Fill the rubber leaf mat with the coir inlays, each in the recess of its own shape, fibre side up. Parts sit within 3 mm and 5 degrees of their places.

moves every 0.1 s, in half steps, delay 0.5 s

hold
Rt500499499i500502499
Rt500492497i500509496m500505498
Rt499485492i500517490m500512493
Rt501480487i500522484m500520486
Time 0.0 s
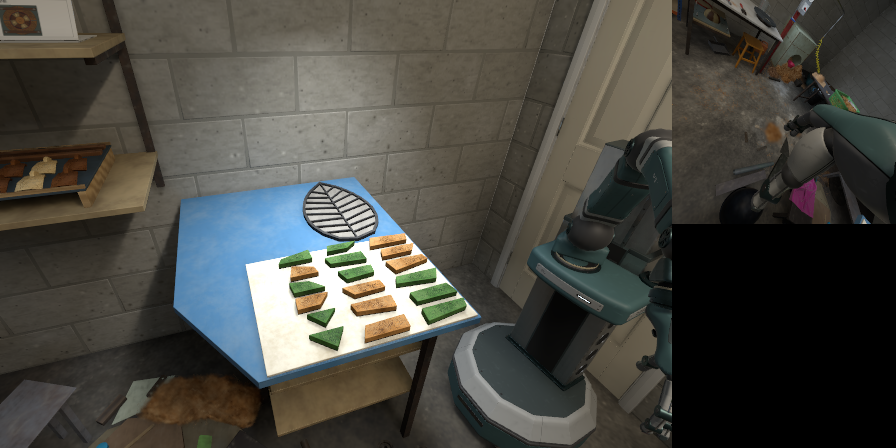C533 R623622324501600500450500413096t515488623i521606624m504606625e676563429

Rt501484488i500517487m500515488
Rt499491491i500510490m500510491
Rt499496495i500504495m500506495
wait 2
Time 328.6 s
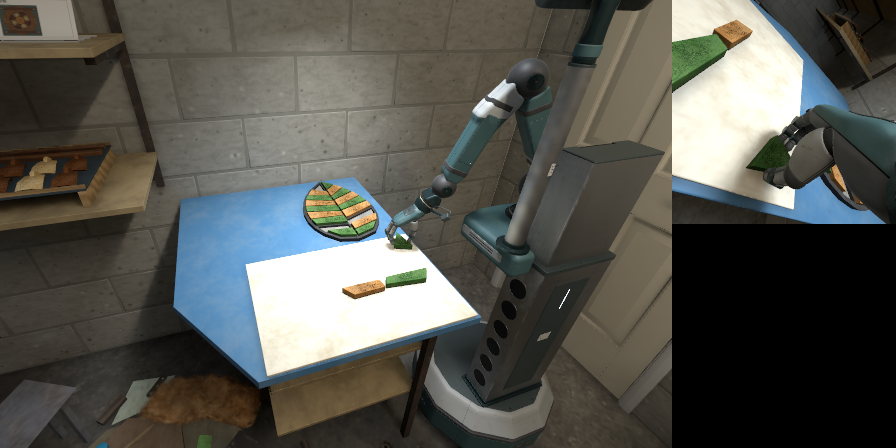C533 R560669490500600508400501493041t515517625i522575625m504571625e627537490

R418482531501506496500
R408492538501506496500
R406496544502506494500
R408498548502506494500
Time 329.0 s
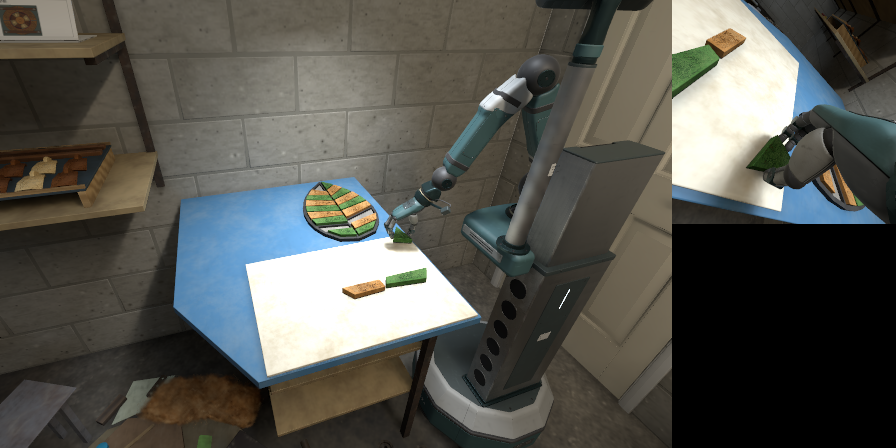C533 R556661491501600508400501494041t515517625i522575625m504571625e633534490

R409498551501506496500
R411498555501506496500
R416500558501506496500
R423500558501506496500
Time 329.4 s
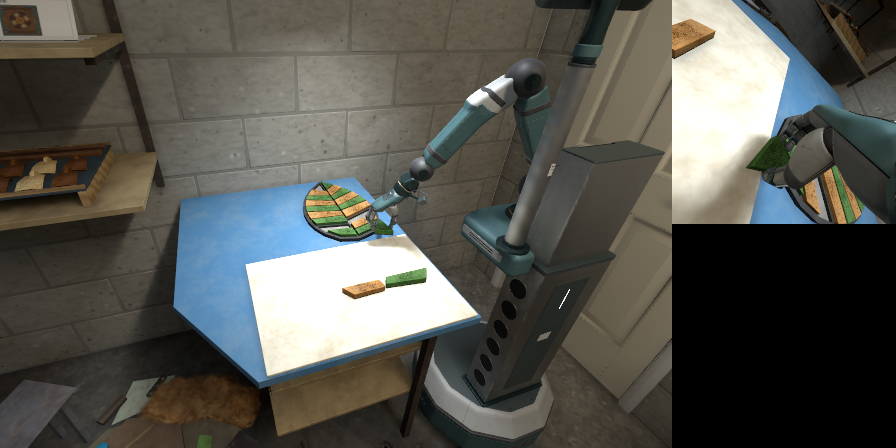C533 R538658498506599509400506498041t515517625i522575625m504571625e623539492

R432502555501506496500
R450502543
R469502530501502498500
R486500517500502500500
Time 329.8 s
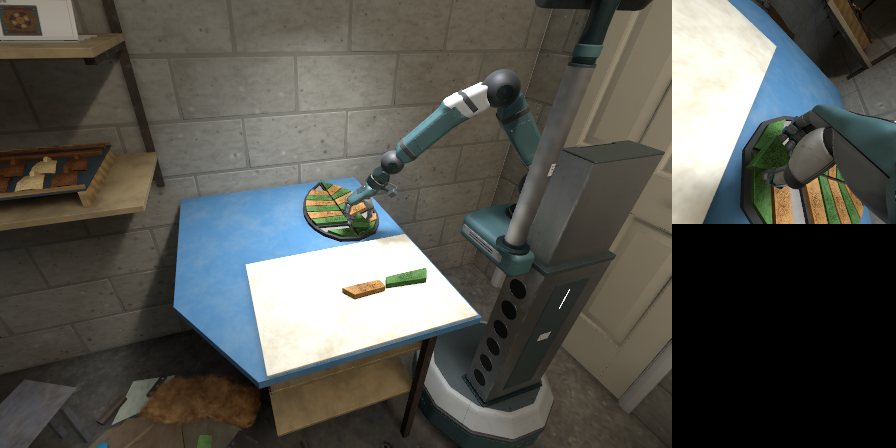C533 R520658509511599509401510503041t515517625i522575625m504571625e610547497

R494498508
hold
hold
R500500500
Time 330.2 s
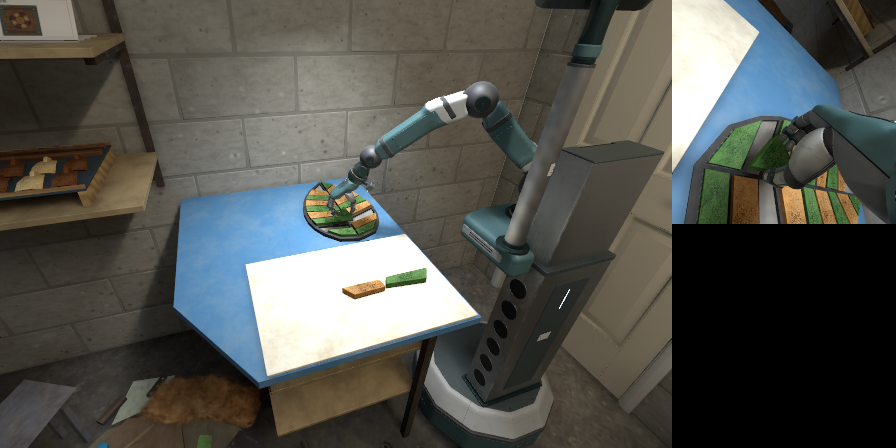C533 R509659518514599508401514506041t515517625i522575625m504571625e603554501

Rt502511498
hold
B506500500
B517500500
B530500500
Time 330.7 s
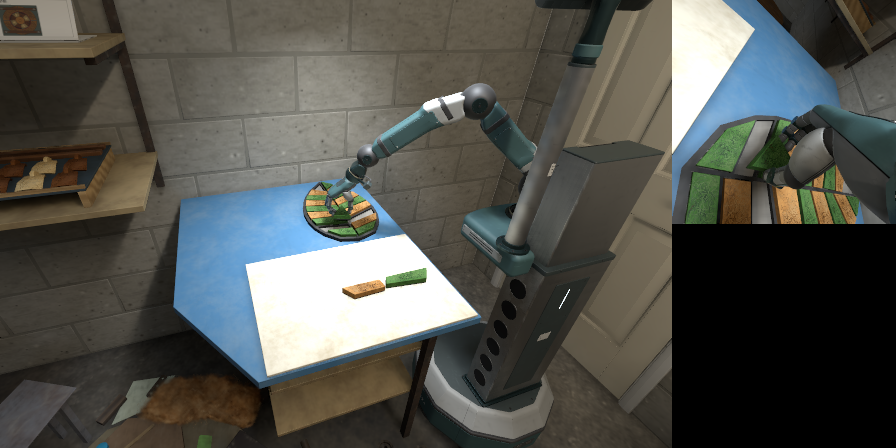C533 R508658519514599508401513506041t515517625i522575625m504571625e602555501

B541500500
B550500500
B558500500
B564500500
B567500501
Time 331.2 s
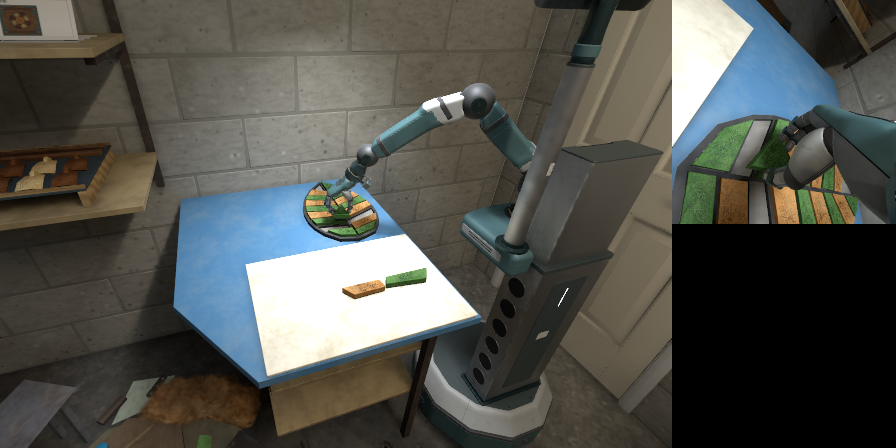C533 R506658523514599509401513506041t515517624i522575625m504571625e600555507

B568500501
B566500501
B562500500
B556500500
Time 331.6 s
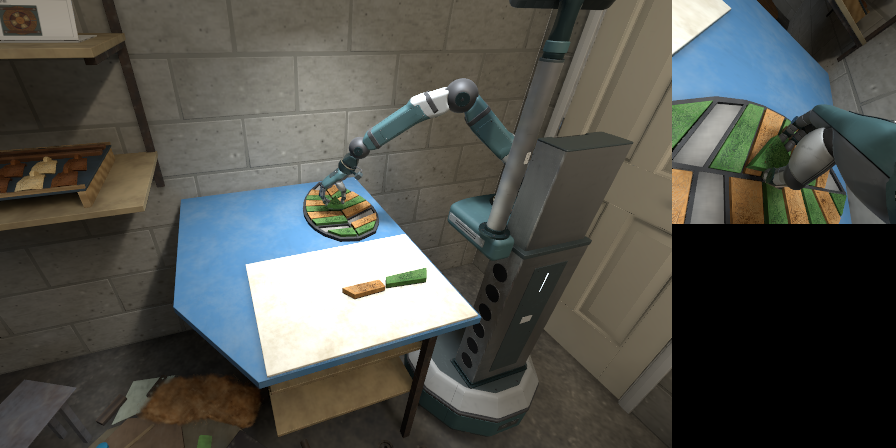C533 R500658544514599508401513506041t515517624i522575625m504571625e593555529

B548500500
B537500500
B525500500
B513500500
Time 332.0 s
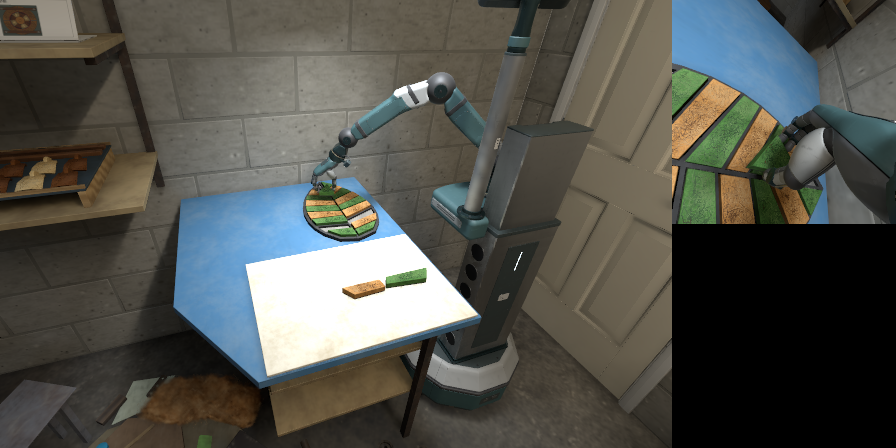C533 R490659570514599508401513506041t515517624i522575625m504571625e584555555

hold
hold
hold
hold
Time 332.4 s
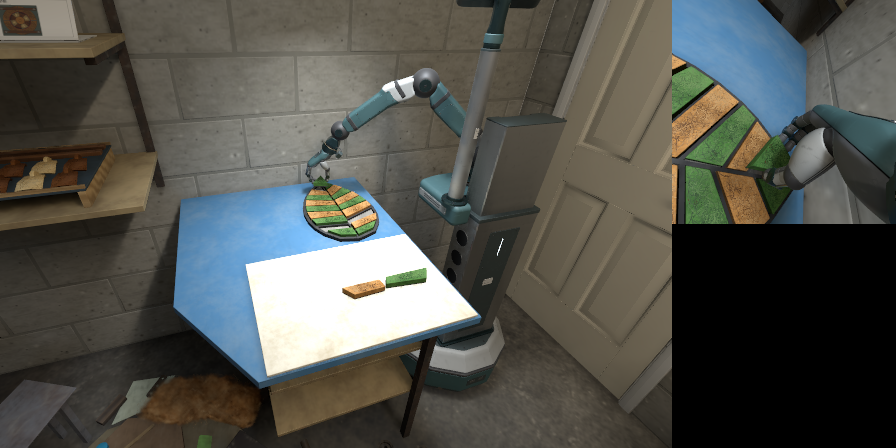C533 R484659588514599508401513506041t515517624i522575625m504571625e579555571

hold
hold
R501508503
R498518506500502500500
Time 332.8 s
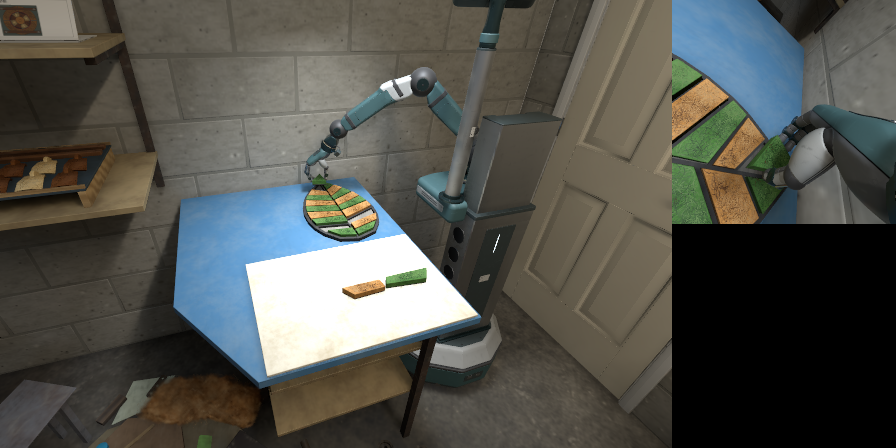C533 R484658590514599508401513506041t515517624i522575625m504571625e578555572

R497520508
R498516506
hold
hold
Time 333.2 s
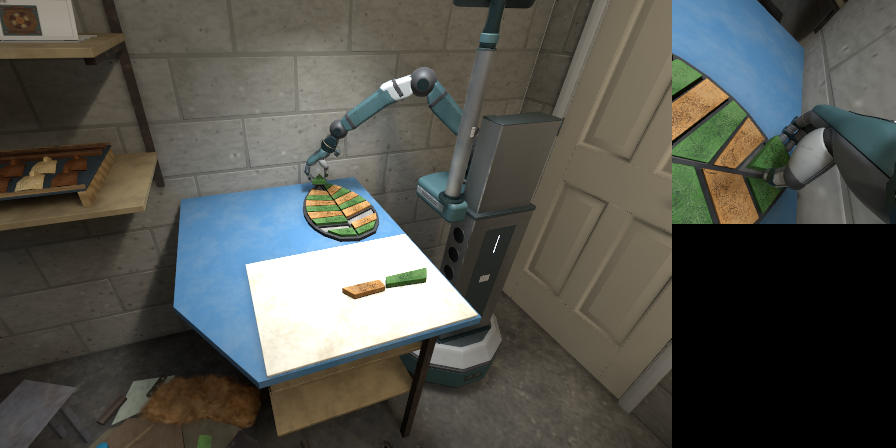C533 R484659590514599508401513506041t515517624i522575625m504571625e578555572

hold
hold
hold
R501508503499502502500
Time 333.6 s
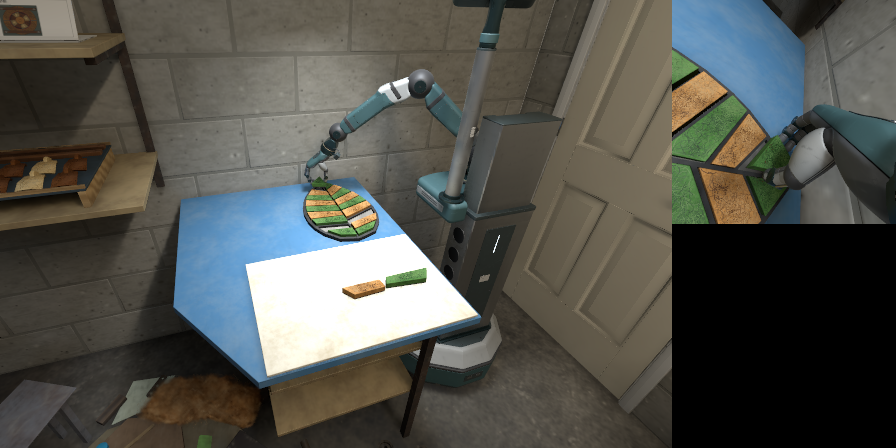C533 R484662591514599508401513507041t515517624i522575625m504571625e577557573

R501514503
R502518501
R500518500
R500518500
R500514500
R500508500
Rt501508499i499493499
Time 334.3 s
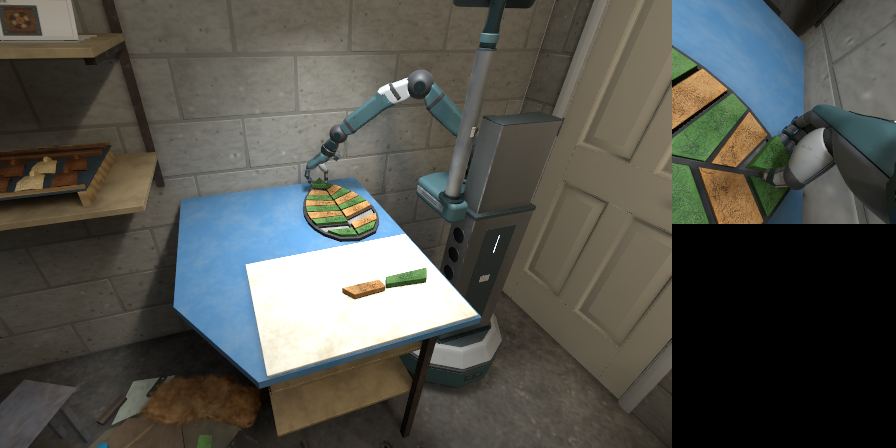C533 R484664591513599508401513508041t515517624i522575625m504571625e576558573

R497500501t500503500i500498500
Rt500499500i500501500m500501500
Rt500497500i500503500m500504500
Rt500495500i500505500m500506500
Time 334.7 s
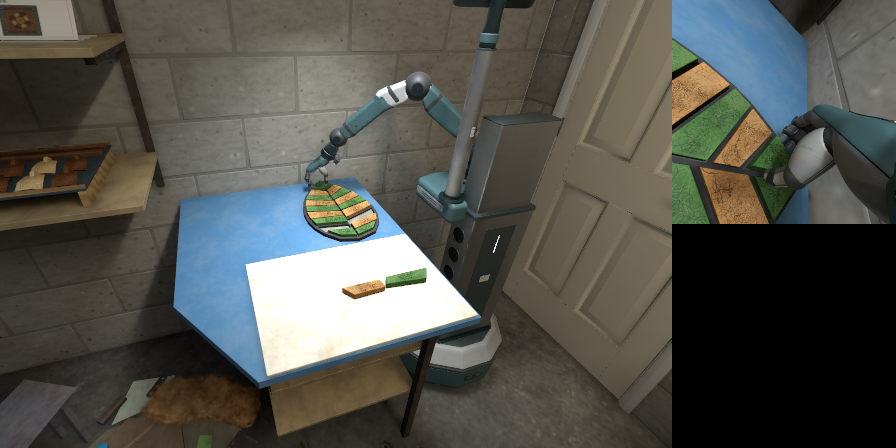C533 R484668591513599508401513508041t515517624i522575625m504571625e575559573

Rt500494500i500506500m500510500
Rt500497500i500504500
Rt501500500i500501500
R502496501t500501500
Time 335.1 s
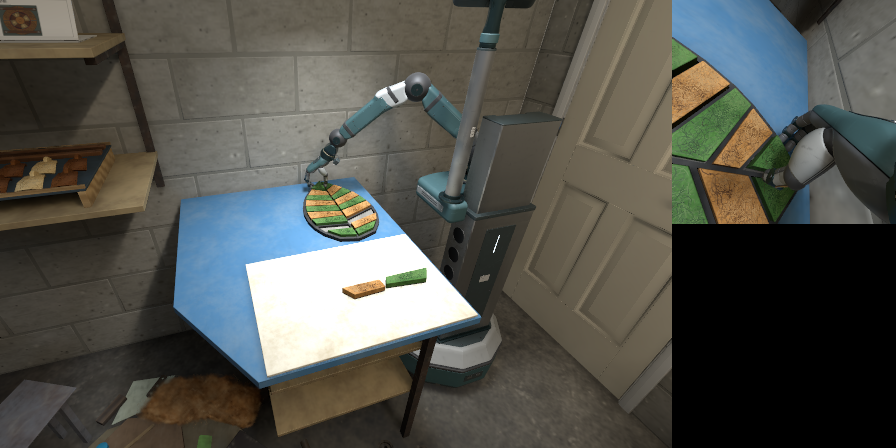C533 R483668591513599508401513508044t515515624i522577626m504571625e574559573

R502482501t500501500
R500468500
R500464500
R501468498
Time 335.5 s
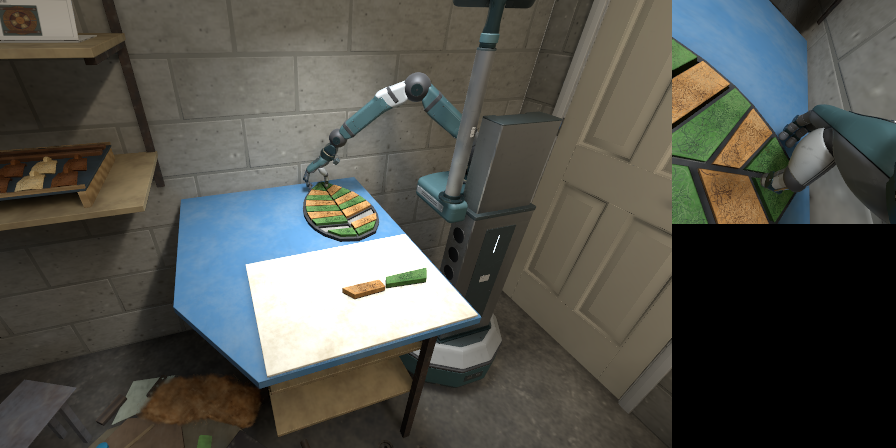C533 R483668591513599508401513508057t515510624i522582626m504581625e574559573

R500480500
hold
hold
hold
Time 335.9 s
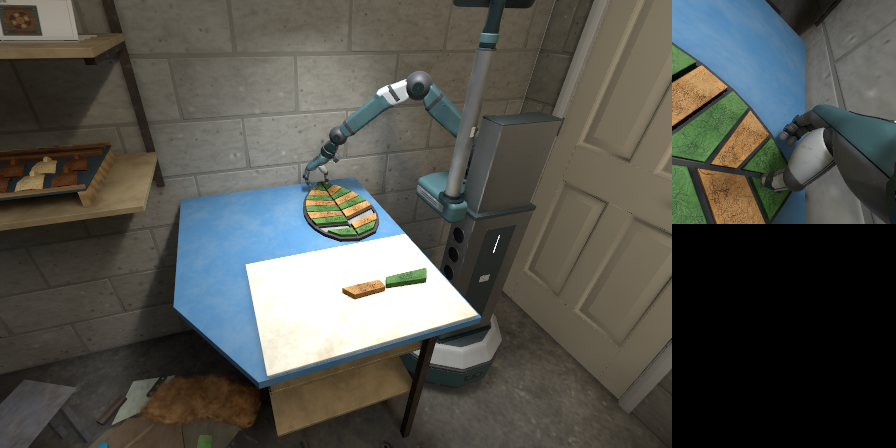C533 R483664591513599508401512508056t515511624i521582626m504582625e576557573

hold
B496500500
B489500500
R501498498 B480500500
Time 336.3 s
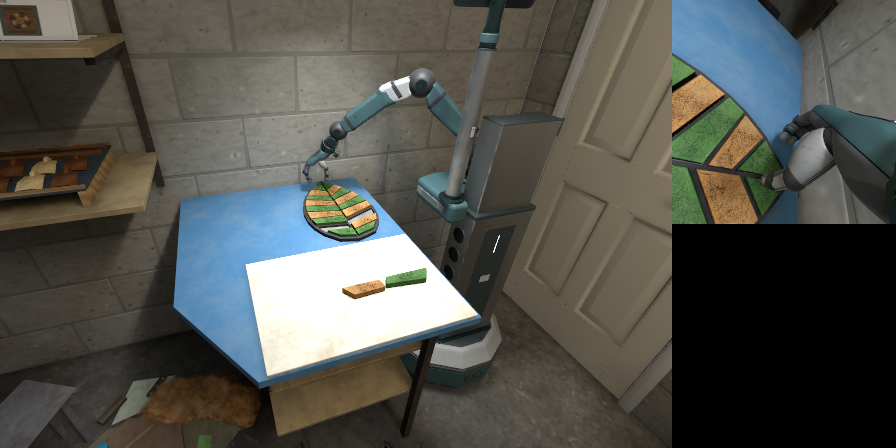C533 R483660591513599508401513508056t515511624i521582626m504582625e577556573

B471500500
B463500500
B456500501
B450500501
B444500501
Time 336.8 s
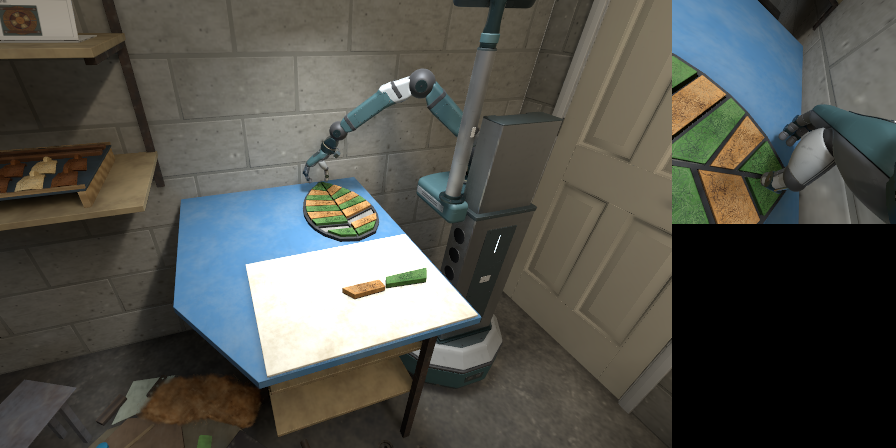C533 R484660589513599508401513508056t515511624i521582626m504582625e579556569

B439500500
B435500501
B431500501
B428500501
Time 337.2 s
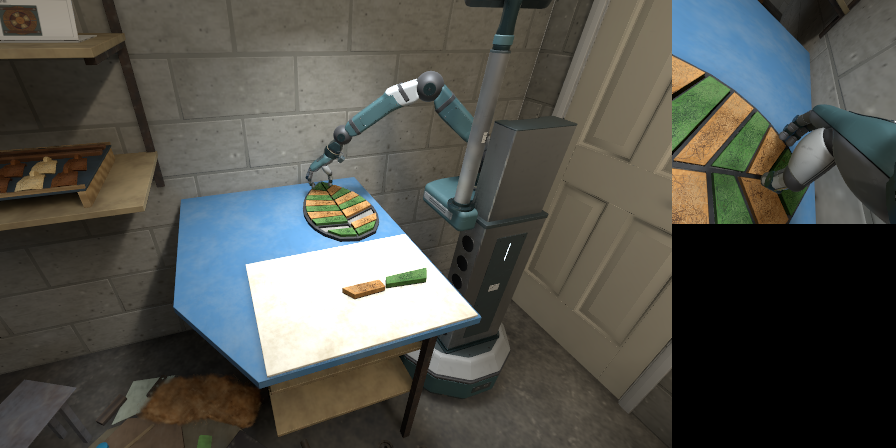C533 R489660573513599508401513508056t515511624i521582626m504582625e584556552

B427500500
B427500500
B426500501
B428500501
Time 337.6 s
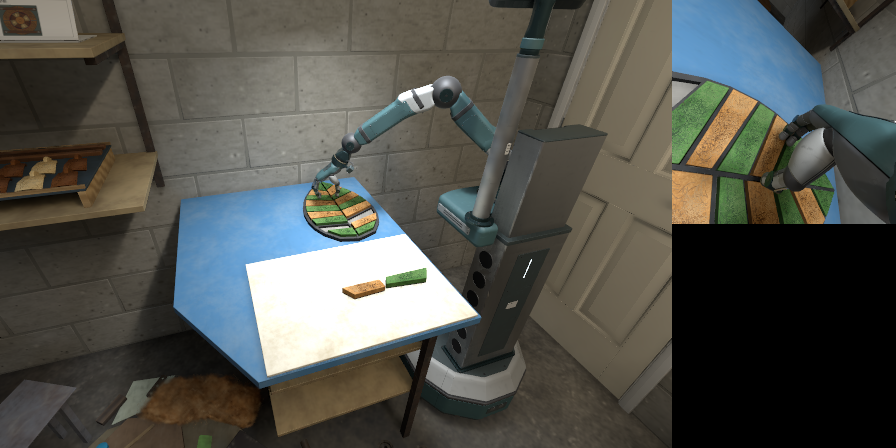C533 R496660552513599508401513508056t515511624i521582626m504582625e590556533

B430500501
B434500501
B438500501
B443500500
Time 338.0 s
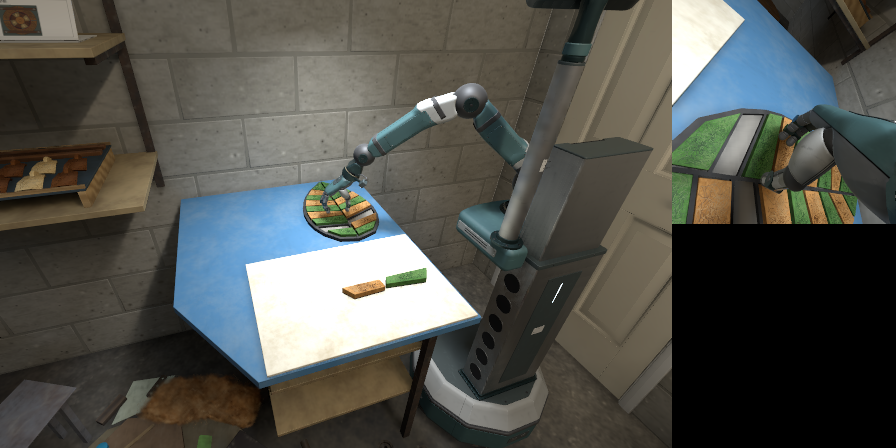C533 R507660519513599508401513507056t515511624i521582626m504582625e603556497

B449500500
B455500500
B463500501
B470500500
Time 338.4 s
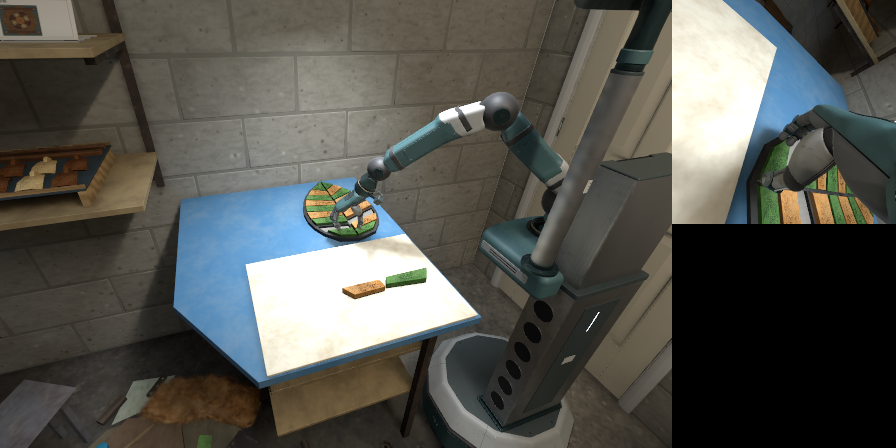C533 R516660491513599508401513507056t515511624i521582626m504582625e612556470

B478500500
B487500500
hold
hold
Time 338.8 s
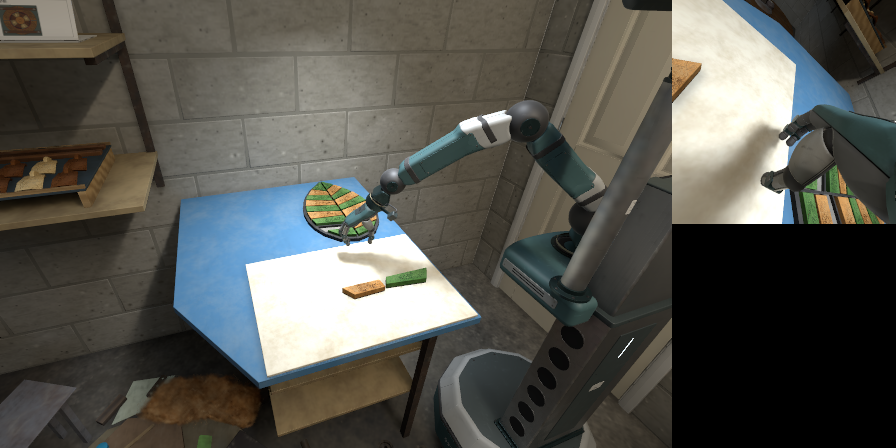C533 R523660472513599508401513507056t515511624i521582626m504582625e618556452

hold
hold
R501498498498502499500t500499500i500501500m500501500
R505496493491512496500t500487500i500513500m500513500
